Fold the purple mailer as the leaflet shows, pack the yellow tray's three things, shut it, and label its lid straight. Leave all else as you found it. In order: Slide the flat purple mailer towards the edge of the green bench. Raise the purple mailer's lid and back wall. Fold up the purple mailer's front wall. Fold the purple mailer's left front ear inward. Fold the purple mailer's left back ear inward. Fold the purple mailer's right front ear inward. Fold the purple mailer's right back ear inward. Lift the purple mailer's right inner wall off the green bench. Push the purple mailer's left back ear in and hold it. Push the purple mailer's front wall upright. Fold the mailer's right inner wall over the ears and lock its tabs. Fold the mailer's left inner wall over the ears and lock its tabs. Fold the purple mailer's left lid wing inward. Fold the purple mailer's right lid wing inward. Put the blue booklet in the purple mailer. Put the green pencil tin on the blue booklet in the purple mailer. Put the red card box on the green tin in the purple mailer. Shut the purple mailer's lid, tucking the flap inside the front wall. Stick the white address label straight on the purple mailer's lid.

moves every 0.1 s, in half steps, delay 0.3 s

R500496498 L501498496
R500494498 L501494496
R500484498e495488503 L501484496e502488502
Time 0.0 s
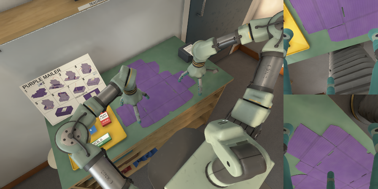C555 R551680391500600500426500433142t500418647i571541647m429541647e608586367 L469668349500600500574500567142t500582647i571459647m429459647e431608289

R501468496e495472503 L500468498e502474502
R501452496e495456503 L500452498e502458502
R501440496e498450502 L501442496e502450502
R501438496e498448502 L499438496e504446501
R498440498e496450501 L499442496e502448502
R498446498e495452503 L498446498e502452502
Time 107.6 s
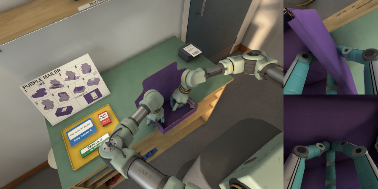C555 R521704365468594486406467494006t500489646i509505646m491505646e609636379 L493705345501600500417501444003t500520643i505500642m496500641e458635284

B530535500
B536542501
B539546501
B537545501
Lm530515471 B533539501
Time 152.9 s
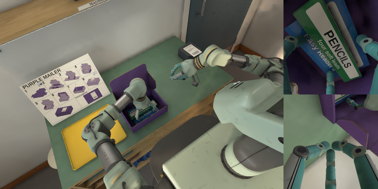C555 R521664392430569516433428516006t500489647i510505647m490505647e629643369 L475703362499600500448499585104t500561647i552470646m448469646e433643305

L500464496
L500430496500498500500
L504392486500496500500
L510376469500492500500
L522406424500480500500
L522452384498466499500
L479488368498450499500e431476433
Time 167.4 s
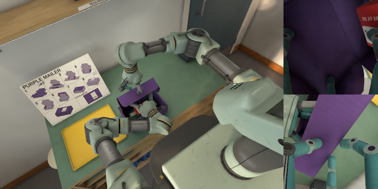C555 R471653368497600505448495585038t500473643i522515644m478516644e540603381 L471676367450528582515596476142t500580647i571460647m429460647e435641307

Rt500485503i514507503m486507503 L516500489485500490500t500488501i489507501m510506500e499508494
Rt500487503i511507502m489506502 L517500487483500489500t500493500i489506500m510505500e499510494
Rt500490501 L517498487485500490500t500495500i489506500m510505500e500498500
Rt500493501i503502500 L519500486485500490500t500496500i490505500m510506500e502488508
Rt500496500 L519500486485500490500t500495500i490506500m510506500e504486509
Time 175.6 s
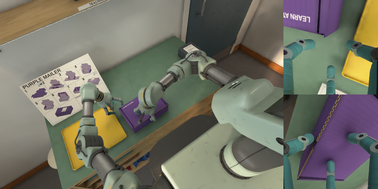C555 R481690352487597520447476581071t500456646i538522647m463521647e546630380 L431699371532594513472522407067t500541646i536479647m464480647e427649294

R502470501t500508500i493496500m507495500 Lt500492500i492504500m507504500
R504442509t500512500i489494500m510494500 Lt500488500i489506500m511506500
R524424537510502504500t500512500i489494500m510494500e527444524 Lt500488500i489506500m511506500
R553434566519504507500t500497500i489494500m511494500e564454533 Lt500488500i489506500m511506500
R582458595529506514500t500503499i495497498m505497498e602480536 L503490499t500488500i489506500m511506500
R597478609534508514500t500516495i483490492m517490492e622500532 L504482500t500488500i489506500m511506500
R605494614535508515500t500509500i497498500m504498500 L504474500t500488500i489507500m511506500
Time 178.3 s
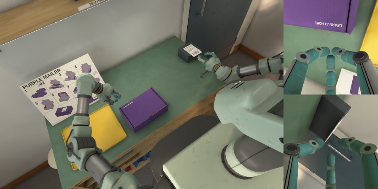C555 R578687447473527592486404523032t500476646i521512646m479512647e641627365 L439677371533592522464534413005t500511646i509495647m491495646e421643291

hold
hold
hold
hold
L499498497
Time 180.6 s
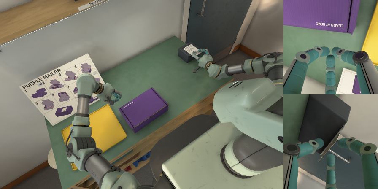C555 R571691462472517594491402515032t500476646i521512646m479512647e630636371 L440676371533592523463535414006t500511646i510494647m491494646e421643290

R502496497
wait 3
Rt500503500i497498500m504497499
Rt500504500m505497499
Ri496498501m505497500
Rt500504500i496498500m504498500
Rt500504500i496498500m504498500
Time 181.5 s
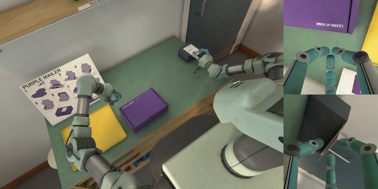C555 R571691462472517594491402515032t500476646i521512646m479512647e630635371 L440676371533592523463535414006t500511646i510494647m491494646e421643290

Rt500504500i495497500m504497500
Rt500504500m504497500
Rt500504500i496497500m504497500
Rt500504501i495497500m505498500
Rt500504501i495497500m505498500
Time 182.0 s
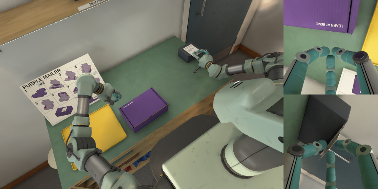C555 R571691462472517594491402515018t500483646i515509647m486508646e630635371 L440676371533592523463535414006t500511646i510494647m491494646e421643290

Rt500505500i495497500m505498500
Rt500506500i495497500m505497500
Rt500506499i495497499
Rt500505497i493496496m506496496
Rt500512492i484490488m516490488
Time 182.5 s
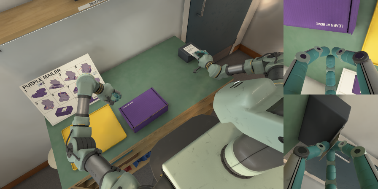C555 R571691462472517594491402515003t500489647i509505647m493505647e630635371 L440676371533592523463535414006t500511646i510494647m491494646e421643290

Rt500519487i475485479m524485479
Rt500521486i474485478m525485478
Rm525485479
Rt500520487i475485479
R504496490
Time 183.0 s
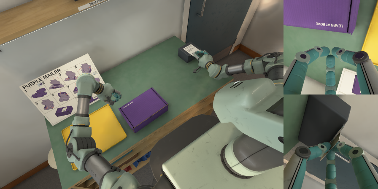C555 R571691462472517595491402515000t500492646i506504646m495503646e630635371 L440676371533592523463535414006t500511646i510494647m491494646e421643290

R507496485
R513492475
R520490461e519486493
R530484446
R531472444
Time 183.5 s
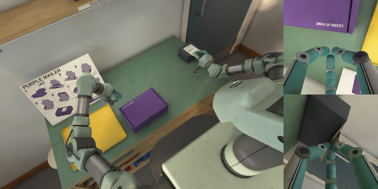C555 R571690462472517595491402515000t500492646i505503646m495503646e630635371 L440677371533592523463535414006t500511646i510494647m491494646e420643290

R521438445
R500408443
R454408438
R411438427501498498500
R380468424e456526532
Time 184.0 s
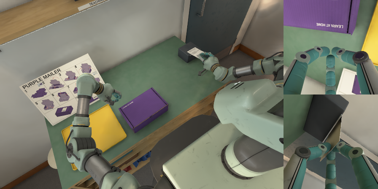C555 R577688453472517595491402516000t500492646i505503646m495503646e639630366 L440676371533592523463535414006t500511646i510494647m491494646e420643290

R369486426499496497500e433542543
R366490427e422550545
R366494427498496499500e410562540
R367492425e401568537
R367494425e390572532
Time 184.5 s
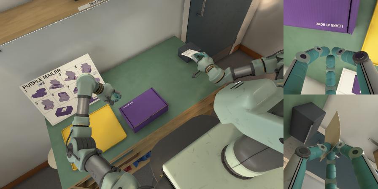C555 R562674439472518594490402515000t500492646i505503646m495503646e636629368 L440676371533592523463535414006t500511646i510494647m491494646e421643290

R367492425500498500500e380574526
R367494425498498499500e373574517
R367492425498498499500e368572506
R370494425498498499500e364572494
R374496418497498498500e363570482
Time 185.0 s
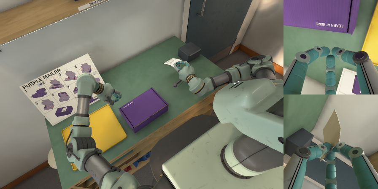C555 R530673421470519593489402516000t500492646i505503646m495503646e615644376 L440676371533592523463535414006t500511646i510494647m491494646e421643290

R380502410495498497500e364570468
R386504399493498496500e364568454
R392508394493498496500e365566440
R396506391493500496500e367558430
R399508394492500495500e373548424
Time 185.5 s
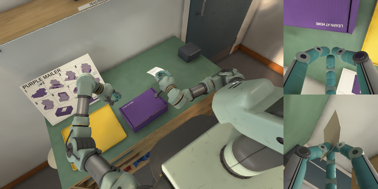C555 R501672404469522592488403519000t500492646i505503646m495503646e585660374 L440676371533592523463535414006t500511646i510494647m491494646e420643290

R413506409493500496500
R432506428495500497500
R461502457497500498500
hold
hold
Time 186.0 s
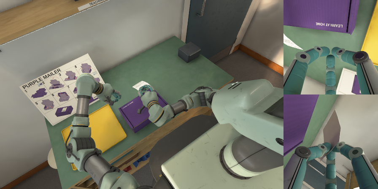C555 R477675381469529591484404525000t500492646i505503646m495503646e557673358 L439676371533592523463535414006t500511646i510494647m491494646e420643290

hold
hold
hold
hold
hold
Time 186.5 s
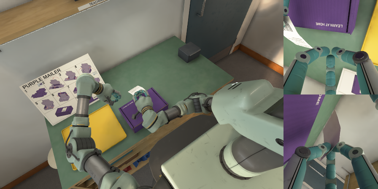C555 R472676376470530590483405526000t500492646i505503646m495503646e551675353 L439676371533591523463535414006t500511646i510494647m491494646e420643290

R504498500
hold
hold
R503496499
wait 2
B496500500
B483500500
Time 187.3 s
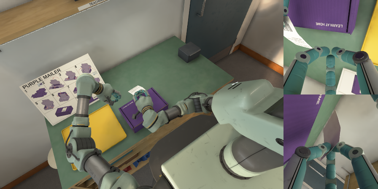C555 R472676376470530590483405526000t500492646i505503646m495503646e551675353 L439676371533591523463535414006t500511646i510494647m491494646e420643290

B467499500
B456499500
B455499500
B463500500
B480500500
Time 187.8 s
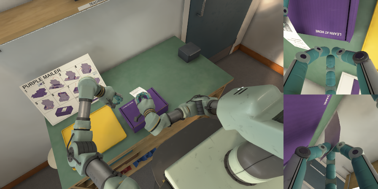C555 R476676370470531590482405526000t500492646i505503646m495503646e554675347 L443677365534591522463535414006t500511646i510494647m491494646e424643284

hold
hold
hold
hold
hold
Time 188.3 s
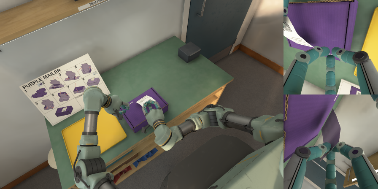C555 R484675357470530590483405526000t500492646i505503646m495503646e563675335 L452676352533591523463535414006t500511646i510494647m491494646e433643273

hold
hold
hold
hold
hold
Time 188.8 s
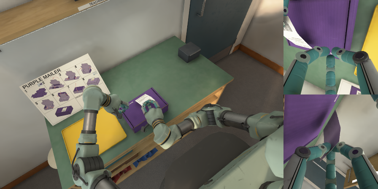C555 R484675357469530590483405526000t500492646i505503646m495503646e562675335 L451676353533591523463535414006t500511646i510494647m491494646e432643272

hold
R504502498495500497500 L512496515
R501510498490500494500 L523498538
R500522500481500488500 L537502568
R502528501478500486500 L548504585
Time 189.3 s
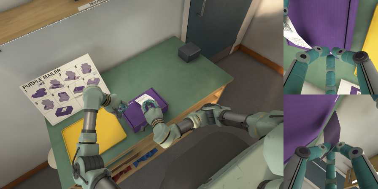C555 R484676358470530590483405526000t500492646i505503646m495503646e562675336 L451676354533591523463535414006t500511646i510494647m491494646e432643272

R502528501479500484500 L565508584
R503522499484500488500 L578512571
L577512551
R503502495 L564510533
R502498497 L539504517
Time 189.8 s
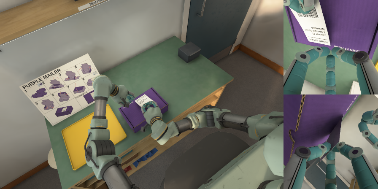C555 R484682359473545585474412539000t500492646i505503646m495503646e561677333 L460678369534591522463535414006t500511646i510494647m491494646e442641286

hold
L506498499
hold
hold
hold
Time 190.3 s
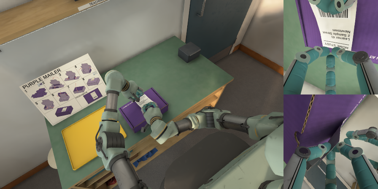C555 R484683358474548584472413541000t500492646i505503646m495503646e561677332 L471680376533592523463535414006t500511646i510494647m491494646e451640293

hold
L504496498
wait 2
Rt500510494i486492491m514492491 L513510499
Rt500501500i499500500m501500500 L522522500
Rt500499500i501501500m499501500 L524532499
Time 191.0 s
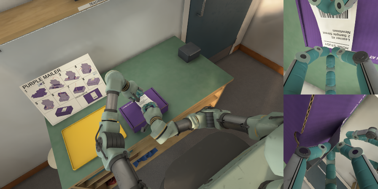C555 R484683358474548584472413541000t500492646i505503646m495503646e561677332 L471680376533592523463535414006t500511646i510494647m491494646e451641293

Rt500498500i502501500m498501500 L517530499
Rt500497499i503501499m497502499 L508528498
Rt500494499i505503499m494503499 L504524498
Rt500493500i505503500m494503500 L502516497
R501496498t500494500
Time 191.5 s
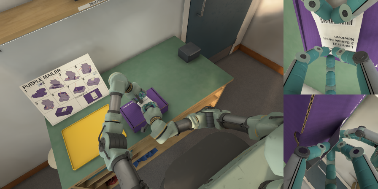C555 R484683358474548584472413541002t500490646i508504647m493504647e561677332 L474685376533592523462535414006t500511646i510494647m491494646e453644293

Rt500496501 Lt500503502
Rt500498500 Lt500504502
Lt500505503
Rt500501500 Lt500506503
Lt500507504
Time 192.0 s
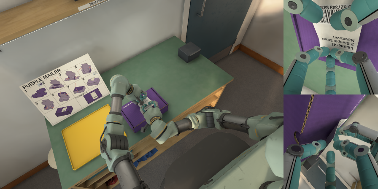C555 R484683358474548584472413541016t500481647i513507646m487507646e561677332 L474688376533591523463535414003t500508645i510494647m491494646e453645292

Rt500502500 L503506499
Rt500502500 L503508499t500508504
L503510499t500508504
Lt500509504
Rt500502499
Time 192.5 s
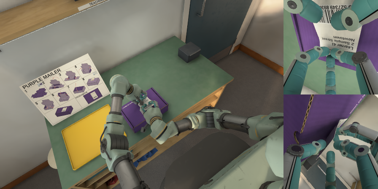C555 R484683358474548584472413541016t500481647i513507646m487507647e561677332 L474688376533591523463535414004t500508645i510494647m491494646e453645292

Lt500510505
Lt500511505
R504496498
R505496496 Lt500511505
R506496494t500501500 Lt500512505
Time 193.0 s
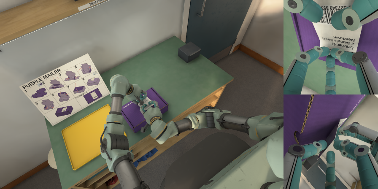C555 R484683358474548584472413541015t500483647i513507646m487507647e561677332 L474688376533591523463535414004t500508645i510494647m491494646e454645293

R507496493
R507496493 Lt500512505
R508496491 Lt500513505
R506496490t500503498
R507496488e502500501
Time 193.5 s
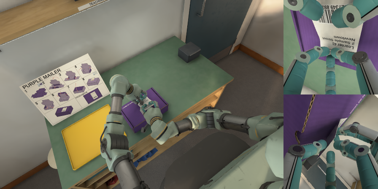C555 R484683358474548584472413541016t500482647i513507646m487507647e561677332 L474688376533591523463535414004t500509646i510494647m491494646e454645293

R507496488t500504498 Lt500513506
R510496488
R511496486t500505497 Lt500513506
R513496482
R513494480t500504498
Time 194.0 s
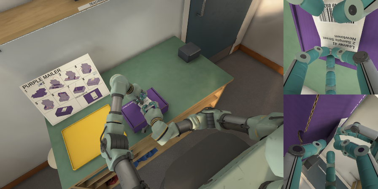C555 R485683357474547584472413541016t500481648i513507646m487507647e562678332 L474688376533591523463536414005t500510646i510494647m491494646e454645293

R518494483
R527490495t500499501 Lt500514505
R557482526498498499500t500499501
R585470561494496498500e582490554
R599468594484490499500e611464590
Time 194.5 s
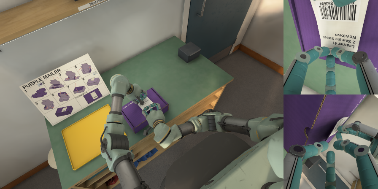C555 R487682354474548584472413541013t500486645i513507646m487507647e562680329 L475687376533591523463536414005t500510646i510494647m491494646e454645293

R596470613475484498500e630434613
R590474623468478499500e646404621
R584478622465476499500e652388608
R573480605468478499500
R556482583474482500500
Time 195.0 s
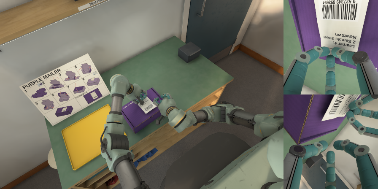C555 R504677367470554578469417546014t500485646i513507646m487507647e581676341 L475687376533591524463536414005t500510646i510494647m491494646e454645293

R531488548484490499500 Lt500512504
R512492522493496500500
hold
hold
hold
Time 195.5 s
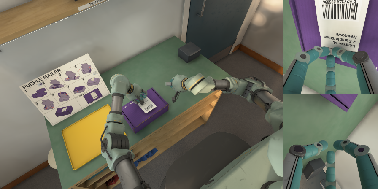C555 R518674388460570559461428558014t500485646i513507646m487507647e607656357 L475687376533591523463535414006t500511646i510494647m491494646e454645293

Lt500511505
hold
R498500496
hold
R497500498
hold
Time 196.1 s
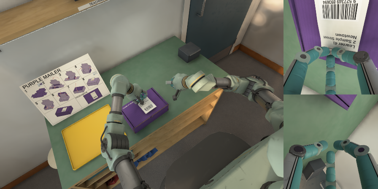C555 R518674389460570559460429558014t500485646i513507646m487507647e608656358 L475688376533591523462535414006t500511646i510494647m491494646e454645293

hold
hold
L500492496t500511505
L504476490498498499500
L515470472t500510505
L528478452t500504502
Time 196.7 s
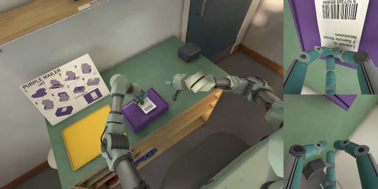C555 R518674389460570559460429558014t500485646i513507646m487507647e608656358 L475688376533591523463535414005t500510646i510494647m491494646e454645293

L528496452t500494498
L519512467t500491496
L509522486
L502524497t500496498
hold
